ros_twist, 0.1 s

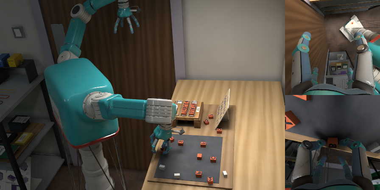R 252 -334 37, -26 11 -96, -89 -41 20, 51, tips 0 -33 123, 32 0 123, 0 32 123, -31 0 123. L 419 301 419, 0 0 -100, 0 -100 0, 126, tips 0 73 123, 73 0 123, 0 -73 123, -73 0 123. Base. Camera -295 -1533 1092, 33 80 -50, 89 -44 -11

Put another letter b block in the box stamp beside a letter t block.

right_twist: {linear: {x: 0.003, y: 0.000, z: -0.009}, angular: {x: 0.00, y: 0.00, z: 0.00}}
right_gripper: {position: 0.034}
right_thumb: {thumb_x: 0.000, thumb_y: 0.000, thumb_z: 0.000}
right_index: {index_x: 0.000, index_y: 0.000, index_z: 0.000}
right_middle: {middle_x: 0.000, middle_y: 0.000, middle_z: 0.000}
right_ring: {ring_x: 0.000, ring_y: 0.000, ring_z: 0.000}
left_twist: {linear: {x: 0.000, y: 0.000, z: 0.000}, angular: {x: 0.00, y: 0.00, z: 0.00}}
left_gripper: {position: 0.126}
left_thumb: {thumb_x: 0.000, thumb_y: 0.000, thumb_z: 0.000}
left_index: {index_x: 0.000, index_y: 0.000, index_z: 0.000}
left_middle: {middle_x: 0.000, middle_y: 0.000, middle_z: 0.000}
left_ring: {ring_x: 0.000, ring_y: 0.000, ring_z: 0.000}
cmd_vel: {linear: {x: 0.000, y: 0.000}, angular: {z: 0.00}}
